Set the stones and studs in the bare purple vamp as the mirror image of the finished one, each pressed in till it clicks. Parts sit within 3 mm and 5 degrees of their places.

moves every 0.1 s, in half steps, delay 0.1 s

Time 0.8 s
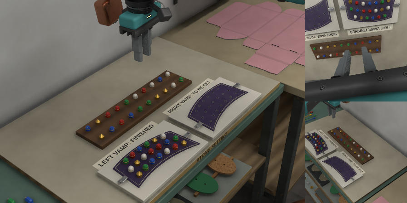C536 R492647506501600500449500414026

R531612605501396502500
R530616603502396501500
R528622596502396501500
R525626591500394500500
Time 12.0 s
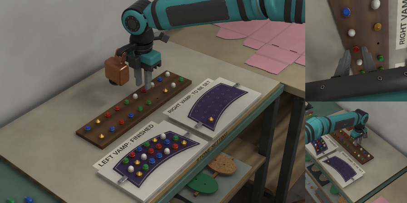C536 R490698549500600500576500435026

R504524501
R504528501
R502522501
R502510499
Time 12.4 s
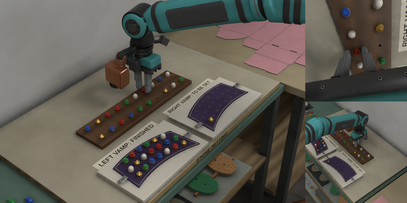C536 R490702550500600500576500435026

hold
hold
R502498499500500500474
hold
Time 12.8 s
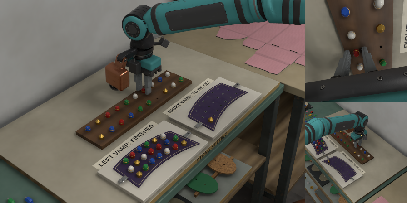C536 R490702549500600500576500435024

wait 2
R502494499
R502478501
R505460497
R523444486
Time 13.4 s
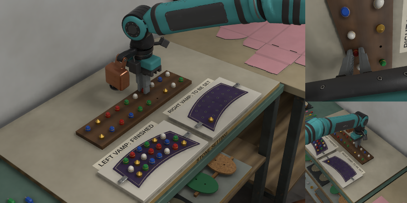C536 R490702549500600500576500435013

R546444472
R578456450
R604474431
R623488418
